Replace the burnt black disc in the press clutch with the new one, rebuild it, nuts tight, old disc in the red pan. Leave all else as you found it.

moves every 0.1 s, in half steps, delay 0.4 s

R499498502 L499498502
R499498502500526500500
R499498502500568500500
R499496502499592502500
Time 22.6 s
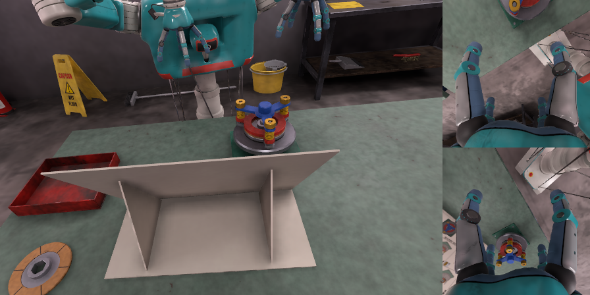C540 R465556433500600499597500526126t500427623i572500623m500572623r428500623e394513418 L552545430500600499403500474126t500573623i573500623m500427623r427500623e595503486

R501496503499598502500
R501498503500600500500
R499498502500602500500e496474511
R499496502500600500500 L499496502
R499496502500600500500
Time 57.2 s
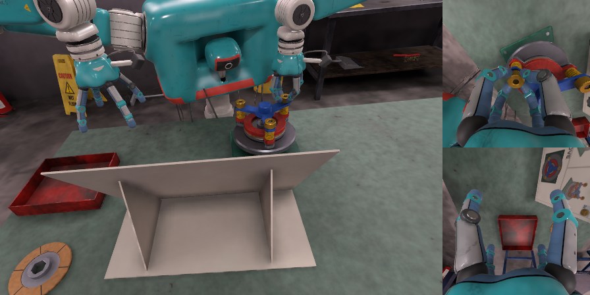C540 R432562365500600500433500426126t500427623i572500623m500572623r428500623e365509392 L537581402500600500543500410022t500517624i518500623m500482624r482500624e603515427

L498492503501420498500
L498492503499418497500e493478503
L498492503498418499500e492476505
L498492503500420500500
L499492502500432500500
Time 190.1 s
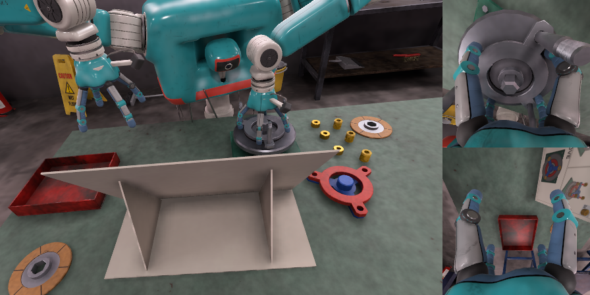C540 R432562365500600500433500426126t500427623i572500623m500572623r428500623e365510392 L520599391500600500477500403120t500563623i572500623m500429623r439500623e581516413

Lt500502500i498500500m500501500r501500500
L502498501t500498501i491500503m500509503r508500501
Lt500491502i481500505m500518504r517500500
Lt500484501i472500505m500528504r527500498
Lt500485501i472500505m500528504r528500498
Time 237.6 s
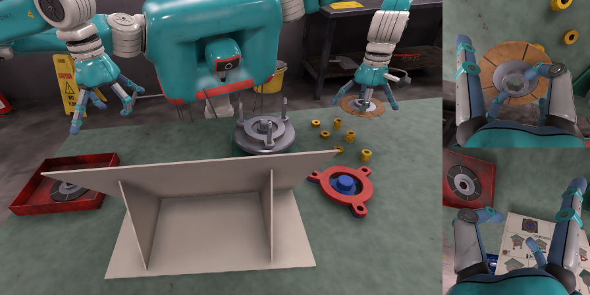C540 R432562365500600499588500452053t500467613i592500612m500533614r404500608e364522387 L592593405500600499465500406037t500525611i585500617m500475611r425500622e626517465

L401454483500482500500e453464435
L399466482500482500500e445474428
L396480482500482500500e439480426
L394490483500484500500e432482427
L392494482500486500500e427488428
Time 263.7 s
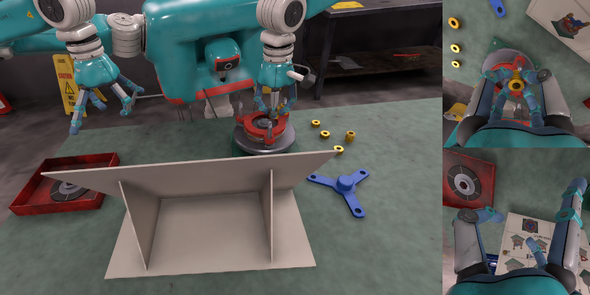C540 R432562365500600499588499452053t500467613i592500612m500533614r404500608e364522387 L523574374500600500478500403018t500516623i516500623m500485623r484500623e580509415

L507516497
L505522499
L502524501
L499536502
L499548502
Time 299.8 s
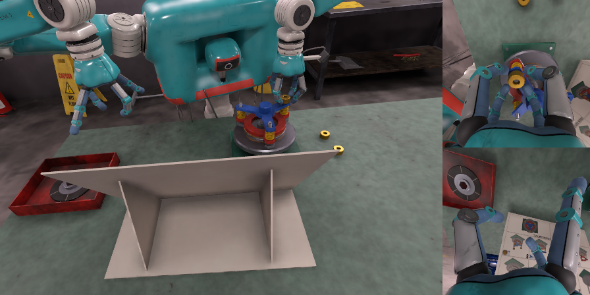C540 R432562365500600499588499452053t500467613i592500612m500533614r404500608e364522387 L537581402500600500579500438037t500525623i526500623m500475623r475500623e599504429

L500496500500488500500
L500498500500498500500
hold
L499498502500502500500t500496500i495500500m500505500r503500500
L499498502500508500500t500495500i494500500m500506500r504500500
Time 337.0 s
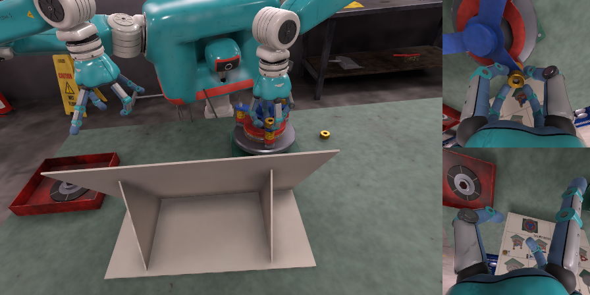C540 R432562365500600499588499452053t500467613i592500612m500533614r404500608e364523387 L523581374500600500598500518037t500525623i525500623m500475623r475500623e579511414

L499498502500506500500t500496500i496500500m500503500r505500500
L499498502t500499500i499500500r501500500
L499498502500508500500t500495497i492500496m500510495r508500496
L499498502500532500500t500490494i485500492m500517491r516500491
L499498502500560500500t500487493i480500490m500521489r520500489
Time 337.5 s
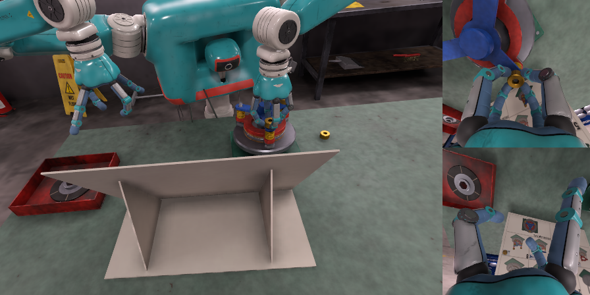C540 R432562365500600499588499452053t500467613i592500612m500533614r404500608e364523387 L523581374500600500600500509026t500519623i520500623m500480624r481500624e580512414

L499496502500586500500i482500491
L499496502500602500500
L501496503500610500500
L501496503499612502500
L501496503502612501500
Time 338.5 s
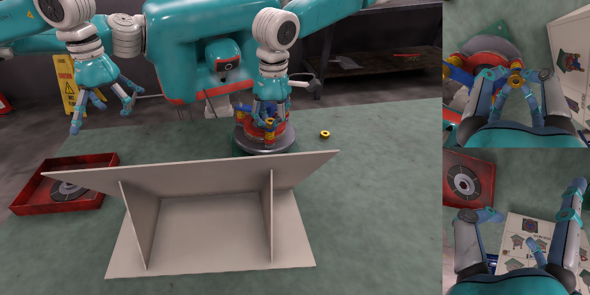C540 R432562365500600499588499452053t500467613i592500612m500533614r404500608e364523387 L523581374500600500529500404023t500518622i518500622m500482623r483500622e582518413

L501496503501612503500
L502496501502614501500
L500496500500612500500
L499496502500612500500
L499496502500612500500
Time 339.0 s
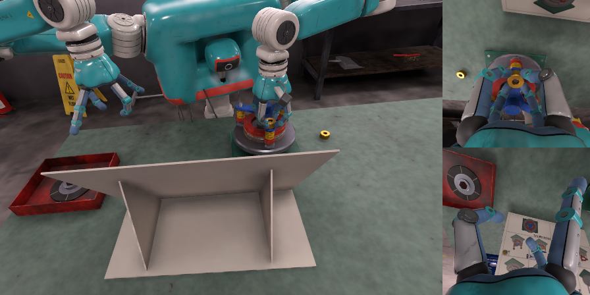C540 R432562365500600499588499452053t500467613i592500612m500533614r404500608e364523387 L523581374500600500431500428022t500518622i518500622m500482623r483500622e583523412

L500496500499612502500e502502501
L500496500499612502500
L499496502500614500500
L499496502500614500500
L499496502502612501500
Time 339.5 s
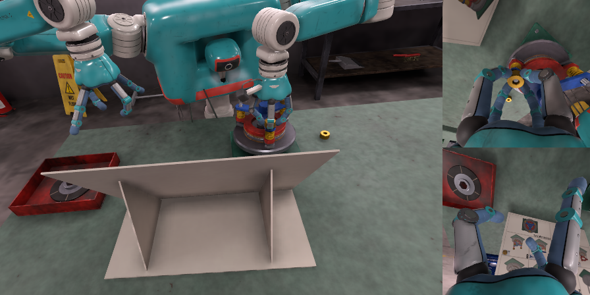C540 R432562365500600499588499452053t500467613i592500612m500533614r404500608e364523387 L523582374500600500403500525022t500518622i518500622m500482623r483500623e583526412

L497496501502612501500
L497496501500612500500
L499496502499612502500
L499496502499610502500
L499496502500592500500
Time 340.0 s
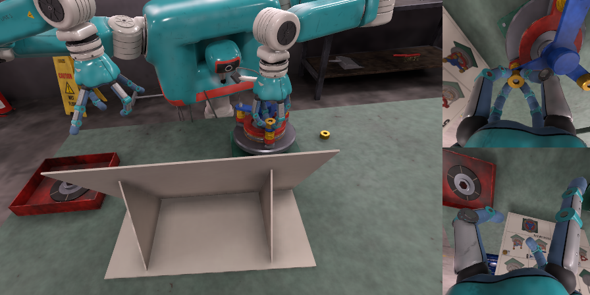C540 R432562365500600499588499452053t500467613i592500612m500533614r404500608e364523386 L523582374500600500474500597022t500518622i518500622m500482623r483500623e584529412

L497496501500568500500
L499496502500538500500
hold
hold
L499496502500492500500t500491496i486501493m500515493r514501493
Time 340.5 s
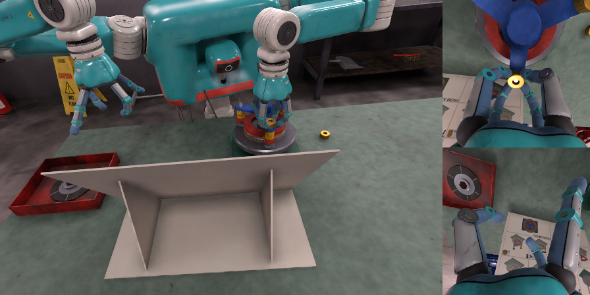C540 R432562365500600499588500452053t500467613i592500612m500533614r404500608e364523386 L523582374500600500564500577022t500518622i518500622m500482623r483500622e584531411

L499496502500484500500t500497499i495500498m500505498r505500498
L499496502500468500500t500501500i501500500m500499500r499500500
L499496502500448500500t500502500i502500500m500498500r498500500
L499496502501422498500t500503500i503500500m500497500r497500500
L499496502501398498500t500504500i504500500m500496500r497500500
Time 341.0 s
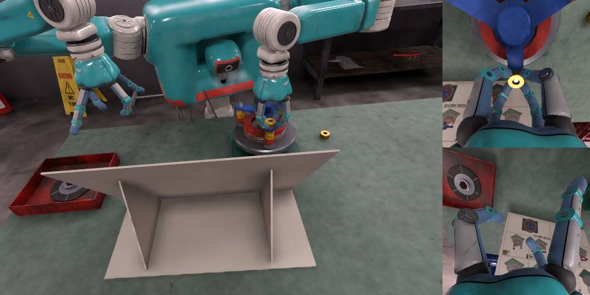C540 R432562365500600499588500452053t500467613i592500612m500533614r404500608e364523386 L523582374500600500569500572023t500518622i518500622m500482623r482500623e584532411

L499498502498388499500
L501498503498386499500t500501500
L501498503500386500500t500501500i502500500m500497500r497500500
L500496500500386500500t500501500
L500496500500386500500
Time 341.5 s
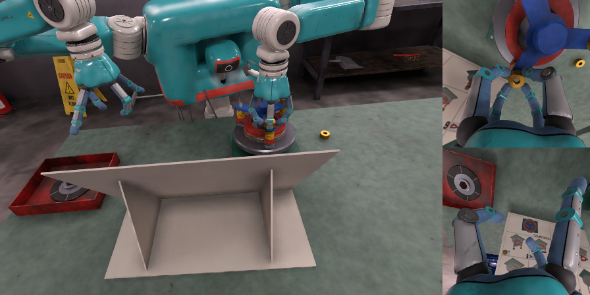C540 R432562365500600499588499452053t500467613i592500612m500533614r404500608e364523386 L523581374500600500507500600031t500522623i522500623m500478623r479500623e583530411

L501498503500384500500t500501500
L501498503500384500500r499500500
L499498502499386497500
L499498502499386497500e495480501
L499498502500386500500
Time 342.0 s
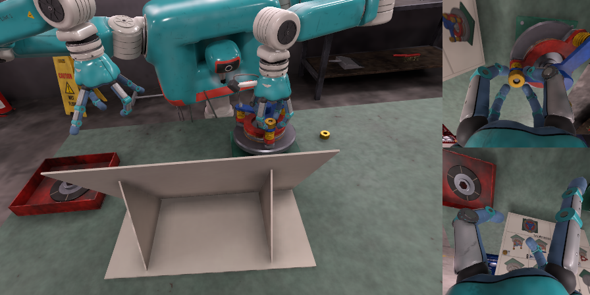C540 R432562365500600499588499452053t500467613i592500612m500533614r404500608e364523386 L523581374500600500415500553036t500524623i524500623m500475623r476500623e583528412

L499496502500386500500
L499496502500386500500
L499496502498386499500
L502498501498384499500
L502498501500386500500
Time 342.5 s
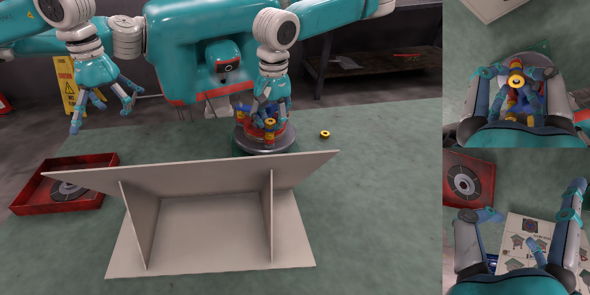C540 R432562365500600499588499452053t500467613i592500612m500533614r404500608e364523386 L523582374500600500413500450037t500525623i525500623m500475623r475500623e583524412

L499498502500386500500
L499498502501386498500
L499496502501386498500
L499496502498386499500
L500498500498386499500
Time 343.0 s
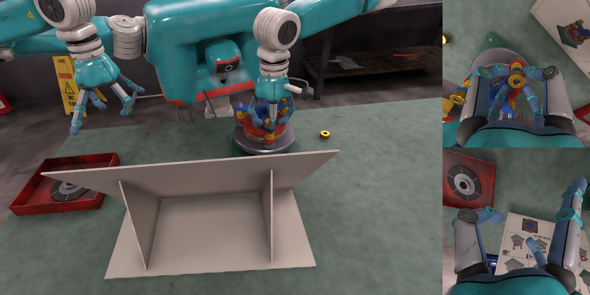C540 R432562365500600499588499452053t500467613i592500612m500533614r404500608e364523386 L523581374500600500503500400037t500525623i525500623m500475623r475500623e583521413

L500498500500384500500
L499496502500388500500e491476504
L501496503500406500500
L501498503500430500500
L499498502500462500500
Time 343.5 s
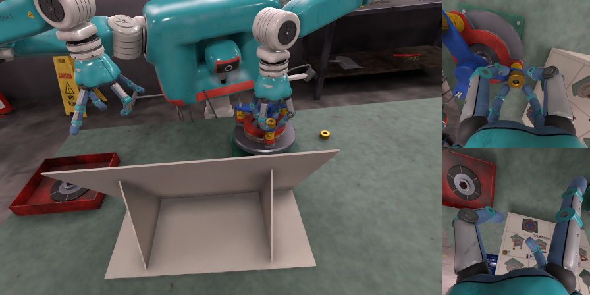C540 R432562365500600499588499452053t500467613i592500612m500533614r404500608e364523386 L523581374500600500589500455037t500525623i525500623m500475623r475500623e581517413

hold
hold
L499498502500500500500
hold
Lt500497501i497500501m500505500r504500500
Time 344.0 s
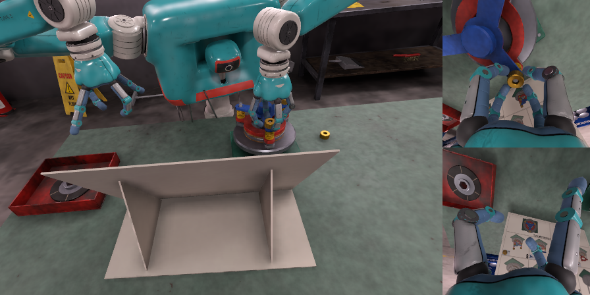C540 R432562365500600499588499452053t500467613i592500612m500533614r404500608e364523386 L523581374500600500598500518037t500525623i525500623m500475623r475500623e580512414

L502496501500506500500t500496501i496500501r505500500
L502496501500512500500t500496500i496500500m500505500
L499498502500512500500t500494500i494500500m500506500r505500500
L499498502500508500500t500494500i494500500m500506500r505500500
L499498502500506500500t500495500i495500500m500500499r505500500
L501498503500506500500t500498499i498500499m500503499r502500499
L499498502500506500500t500486492i480500488m500522488r519500489
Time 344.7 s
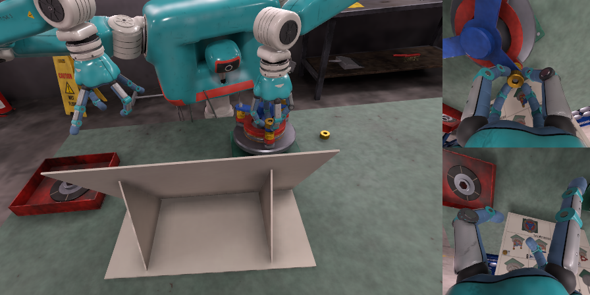C540 R432562365500600499588499452053t500467613i592500612m500533614r404500608e364523386 L523581374500600500599500513029t500521623i521500623m500479624r479500623e580513414

L499498502500510500500t500475483i466500474m500537474r534500475
L499498502498532499500
L499496502500558500500i468500477m500534476
L499496502500584500500t500477485r532500478
L499496502500602500500
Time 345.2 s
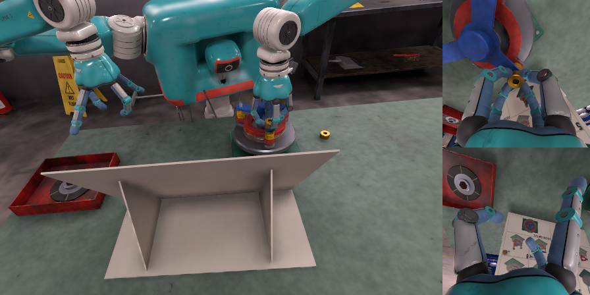C540 R432562365500600499588499452053t500467613i592500612m500533614r404500608e364523386 L523582374500600501600500507022t500517623i518500623m500482623r482500623e580513414

L499496502500610500500
L499496502500612500500
L499496502500612500500
L501496503500612500500
L501496503502614501500t500474482i465500473m500537471r535500473
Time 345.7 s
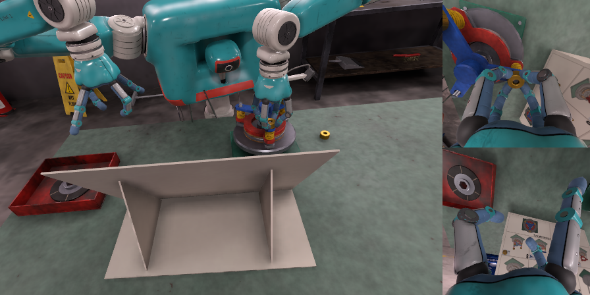C540 R432562365500600499588499452053t500467613i592500612m500533614r404500608e364523386 L523582374500600500580500440021t500516623i517500622m500482623r483500622e581516413

L501496503502614501500t500472479i462500468m500540466r538500468
L501496503499612502500t500469476i459500463m500542461r540500463
L501494503499612502500i460500464
L501494503500612500500
L501494503500612500500
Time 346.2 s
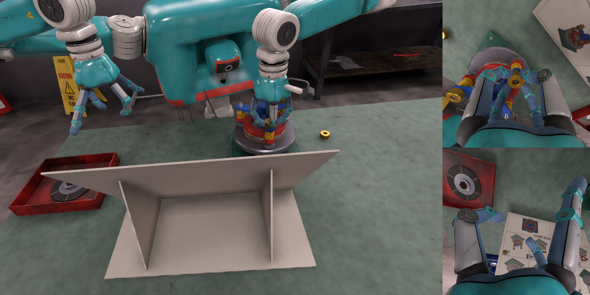C540 R432562365500600499588499452053t500467613i592500612m500533614r404500608e364523387 L523582374500600500487501401020t500516623i517500622m500482623r483500622e582521412

L501494503500614500500
L501496503500616500500
L501494503500614500500
L502494501499608502500
L502494501500584500500
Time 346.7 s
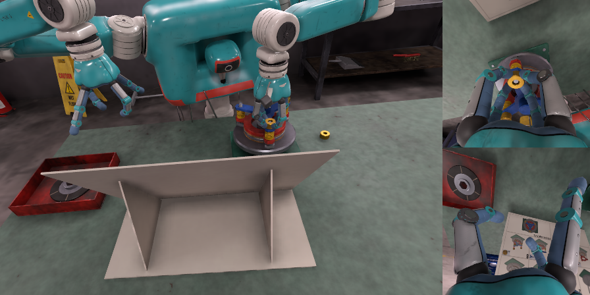C540 R432562365500600499588499452053t500467613i592500612m500533614r404500608e364523387 L522582374500600500408500461020t500516622i517500622m500482623r483500622e583525412

L502494501500556500500
L502498501500488500500
Lt500472478i463499467r542499463
hold
hold
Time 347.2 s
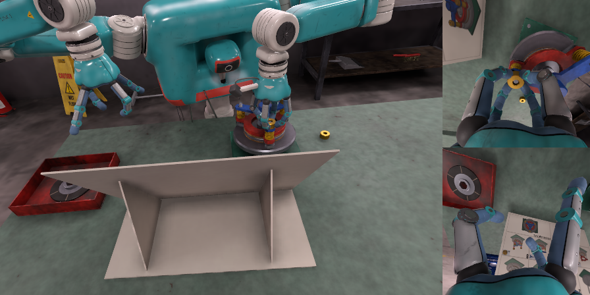C540 R432562365500600499588499452053t500467613i592500612m500533614r404500608e364523386 L522582374500600500412500547020t500515622i515500622m500481623r482500622e583528411

hold
L509496505500538500500i463499467m499544460r542499462
L511496504500576500500i463499467m499544460r542499462
L511496504500580500500i463498467m499544460r542498462
L512498503500566500500i461498466m499544459r542498462
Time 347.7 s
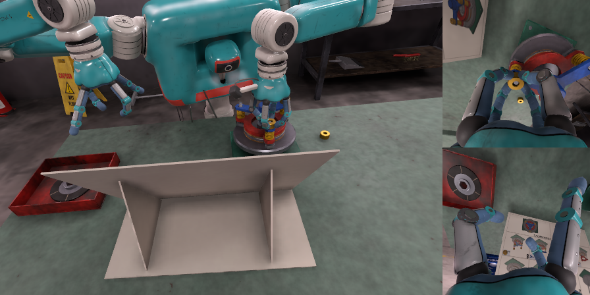C540 R432562365500600499588499452053t500467613i592500612m500533614r404500608e364523386 L522582374500600500408500539020t500514622i514500621m500481623r481500622e583528411

L508498502500540500500i460498464m499543460r540498463
Lt500469476i459498464m499541461r540498463
Li459498464m499541461r540498464
Li457499463m499541462r538498466
L501498503501506498500t500474484i464499475m499533475r531499477
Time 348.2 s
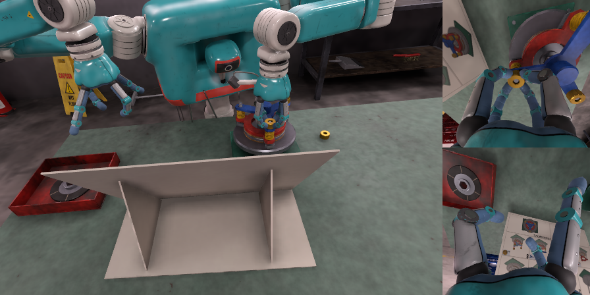C540 R432562365500600499588499452053t500467613i592500612m500533614r404500608e364523386 L523582374499600500442500581021t500517622i517500622m500483623r483500622e584530412

L501496503t500490496i486499494m500513494r512499494
Lt500500499i500500501m500499500r499500500
Lt500501499i501500500m500497500r498500500
L500496504t500502499i502500500m500496500r497500500
L500492504t500502500i503500499m500496500r496500500
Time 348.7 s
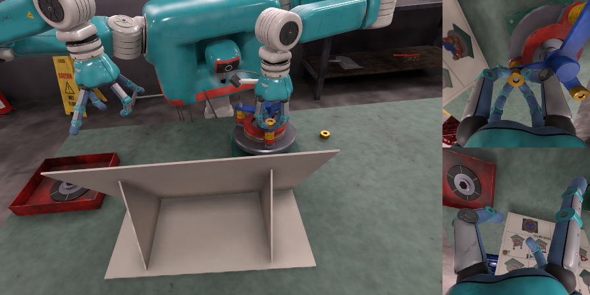C540 R432562365500600499588499452053t500467613i592500612m500533614r404500608e364523386 L524582374499600500444500583020t500519623i519500623m500485622r485500621e585530412

L501482503500498500500t500507500i506500499m500491500r491500501
L506460506500490500500t500505500i505500499
L519444511500476500500r493500501
L555454528500446500500i501500500
L587474545500416500500
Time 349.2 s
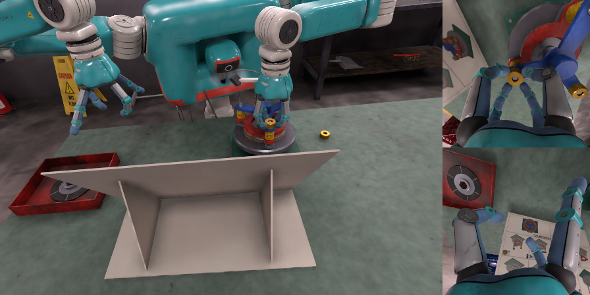C540 R432562365500600499588499452053t500467613i592500612m500533614r404500608e364523386 L524581374500600500445500584029t500522623i524500624m500480623r481500622e584530412

L596490550500402500500
L589498546501398498500
L581504544501396498500e566486565
L578510542501396498500e559488565
L571524538500396500500e552500561
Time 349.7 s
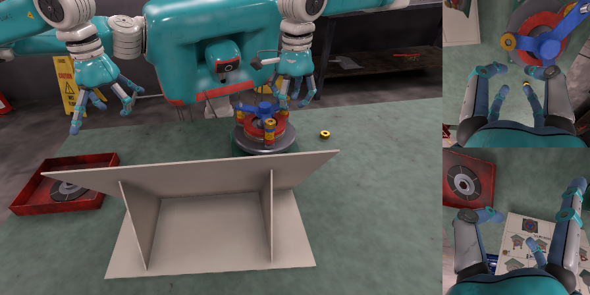C540 R432562365500600499588499452053t500467613i592500612m500533614r404500608e364523386 L538571381499600499412500548040t500527623i528500623m500473623r473500623e595524419

L562544533500398500500e543510553
L550562525501396498500
L539578521501396498500
L535590519500400500500
L534596518500406500500
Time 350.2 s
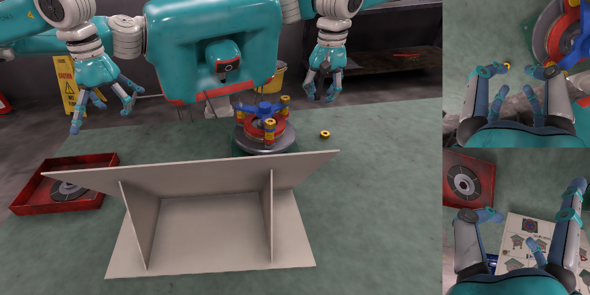C540 R432562365500600499588499452053t500467613i592500612m500533614r404500608e364523387 L559576392500600499411499454040t500527623i528500623m500473623r473500623e613521436

L524584514500426500500
L514564511500450500500
L508534507498476499500
L502510504498492499500
hold
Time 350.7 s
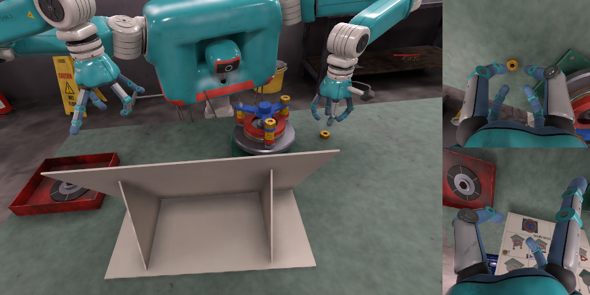C540 R432562365500600499588499452053t500467613i592500612m500533614r404500608e364523386 L570600397500600501483501401040t500527623i528500623m500473623r473500623e621530445

hold
L495514504t500497500i496500500m500503500r504500500
L491532507t500496500i495500500m500504500
L492536505502500501500i495500500r505500500
L496528502t500496500i495500500m500504500r505500500e497514493
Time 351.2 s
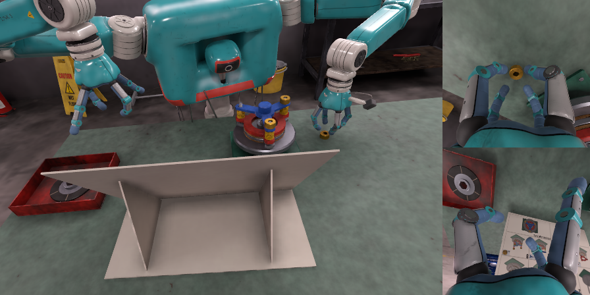C540 R432562365500600499588499452053t500467613i592500612m500533614r404500608e364523386 L571607398500600500500500400040t500527623i528500623m500473623r473500623e622535446

L499514502t500496500i495500500m500504500r505500500e499500497
Li495500500m500504500r505500500e498496496
Lt500496500i495500500m500504500r505500500
Lt500496500i500500499m500504500r505500500
Lt500500501i501500499m500504500r500500499
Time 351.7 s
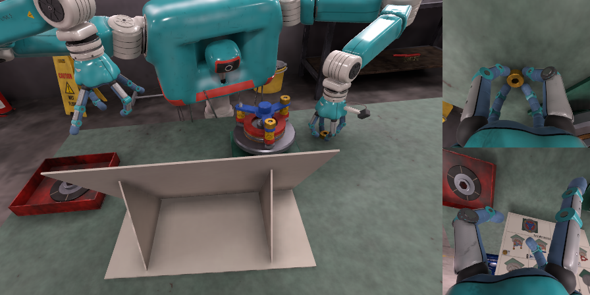C540 R432562365500600499588499452053t500467613i592500612m500533614r404500608e364523387 L570614399500600501500501400031t500522623i522500623m500477623r479500623e621539444

Lt500498499i493500497m500504498r505500497
Lt500494497i487500495m500509496r510500495
L499494502t500493496i487500495m500510495r511500495
L499472502500498500500
L496444500500492500500r511500495
L481416500498478499500t500493497r512500495
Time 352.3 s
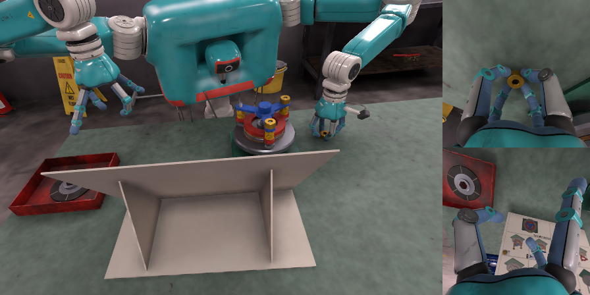C540 R432562365500600499588499452053t500467613i592500612m500533614r404500608e364524386 L570614399500600501500501400025t500519624i520500623m500481623r482500623e621538444

L464396502501464498500i487500495m500511495
L452388502501454498500t500492496i486500494m500512494r514500494
L442392503500448500500t500491496i485500493m500513493r515500493
L432400504500442500500
L422410502500438500500m500513494e453440458
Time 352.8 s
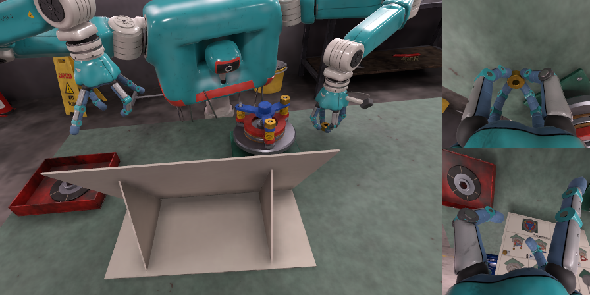C540 R432562365500600499588500452053t500467613i592500612m500533614r404500608e364524386 L568604399500600500508500400023t500518622i518500623m500482623r483500623e621533444

L404438501501436498500
L389466503501434498500
L381488504500436500500
L381496504499440502500
L381498504500446500500
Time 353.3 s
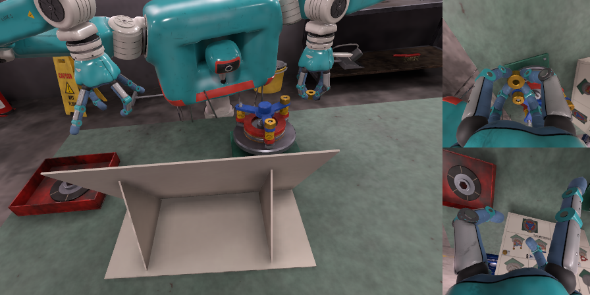C540 R432562365500600499588500452053t500467613i592500612m500533614r404500608e364523386 L551576399500600500555500417022t500518622i518500623m500482622r483500623e612518437

L388502505500454500500
L409512504499468502500
L441520502499480502500
L471514501500488500500
L492502502500496500500
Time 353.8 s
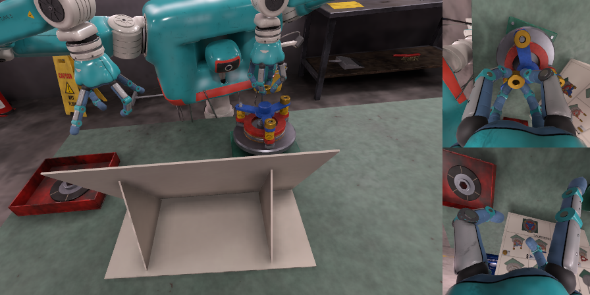C540 R432562365500600499588500452053t500467613i592500612m500533614r404500608e364523386 L520572400500600500592500460022t500518622i518500623m500482622r483500623e588510419

hold
hold
hold
L499498502
hold
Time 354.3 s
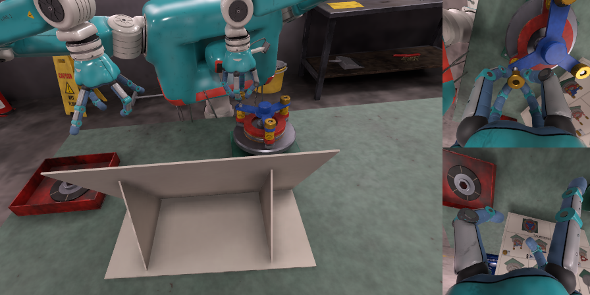C540 R432562365500600499588499452053t500467613i592500612m500533614r404500608e364523386 L505576400500600500597500477022t500518622i518500623m500482622r483500623e574509413

L499500502
hold
hold
hold
L499504502500496500500
L498512503500494500500i485501494r514501493
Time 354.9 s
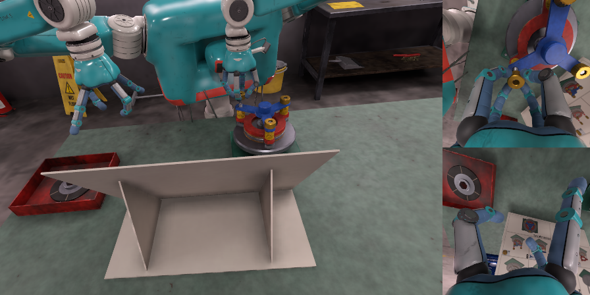C540 R432562365500600499588499452053t500467613i592500612m500533614r404500608e364523387 L505576400500600500597500477022t500518622i518500623m500482622r483500623e574510413

L498516503
L501514503
L501514503
L499514502i485501493r514501493
L499508502i485501493r514501493
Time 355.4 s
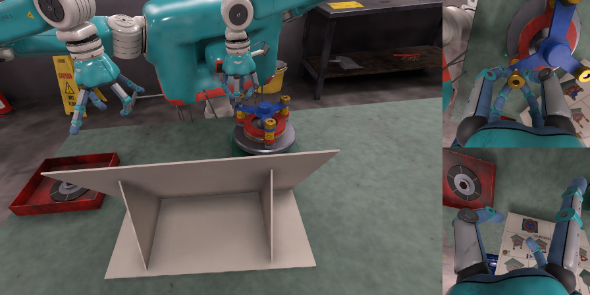C540 R432562365500600499588499452053t500467613i592500612m500533614r404500608e364523387 L505578401500600500598500479022t500518622i518500623m500482622r483500623e574510413

Lt500490495i485501493r514501493
Li485501493r514501493
Li485501493r514501493
L499500502500504500500t500489495i483501492m500515493r517501492
L499500502500526500500t500488494i481501491m500517492r518501491
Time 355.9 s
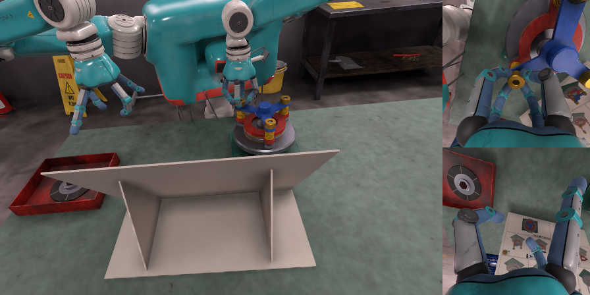C540 R432562365500600499588499452053t500467613i592500612m500533614r404500608e364523387 L505581401500600500598500479022t500518622i518500623m500482622r483500623e574512412

L499500502500556500500t500487493i481501490m500517491r519501490
L499500502499586502500i481502490r519502490
L499500502499606502500i481502490r519502490
L499500502500616500500i481502490r519502490
L497500501500618500500i481502491r519502491
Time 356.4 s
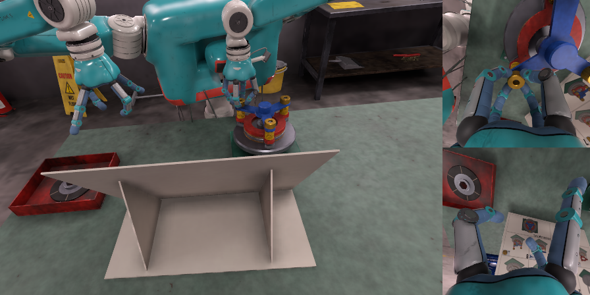C540 R432562365500600499588499452053t500467613i592500612m500533614r404500608e364523387 L505581401500600500594500466022t500518622i518500623m500482622r483500623e574513412

L497500501500618500500i481502491r519502491
L499500502500616500500i481502491r518502491
L500500500502616501500i481502490r519502490
L500500500502618501500i481502490r518502490
L498500499499618502500t500488494i481502490r519502490
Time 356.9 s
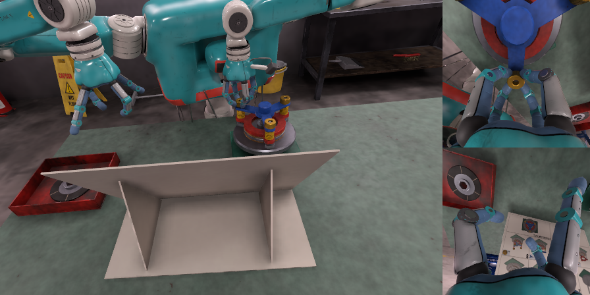C540 R432562365500600499588499452053t500467613i592500612m500533614r404500608e364523387 L505581401500600500522500402022t500517622i518500623m500482622r483500623e575518411

L497500501499618502500i481502490r519502490
L498500499500618500500i481502491m500518491r519502490
L498500499500618500500i481502491r519502490
L498500499502616501500i481502491r519502490
L498500499502616501500i481502491r519502490
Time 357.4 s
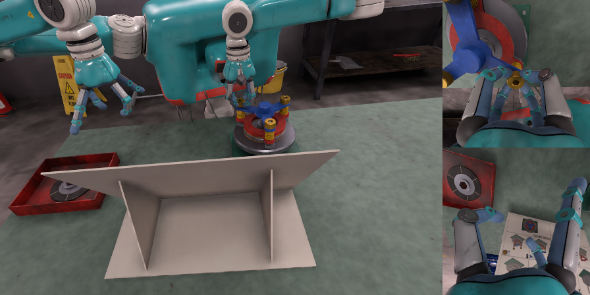C540 R432562365500600499588499452053t500467613i592500612m500533614r404500608e364523387 L505581401500600500423500436022t500517622i518500623m500482622r483500623e576524409

L498500499499618502500i481502491r519502490e503510499
L497500501499618502500i481502491r519502490
L497500501500618500500i482502491r519502490
L497500501502618501500i481502491r519502490
L497500501502616501500i481502491r519502490
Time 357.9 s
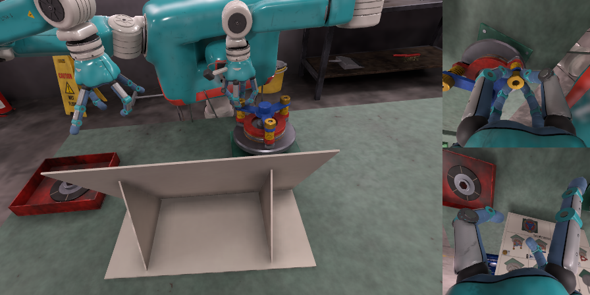C540 R432562365500600499588499452053t500467613i592500612m500533614r404500608e364523387 L505582401500600500408500538022t500517622i518500623m500482622r483500623e576528409

L496500500502616501500i482502491r519502490
L496500500500618500500i482502491r519502490
L497500501499618502500i482502491r519502490
L497500501501618503500i482502491m500517491r519502490
L497500501502614501500i482502491r519502490
